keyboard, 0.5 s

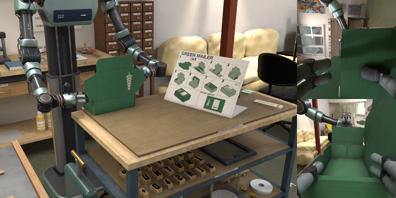R -299 537 1575, 81 1 58, 58 -9 -81, 80, tips 0 -49 146, 12 48 147, -12 48 146. L -120 482 1709, -82 5 -57, 5 100 3, 44, tips 0 30 129, 12 -31 131, -12 -30 131. Base. Camera 636, 0 33 94, 100 0 0

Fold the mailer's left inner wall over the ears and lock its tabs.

L> f47 s3 i3 l7 z2 thumb 0 1 0
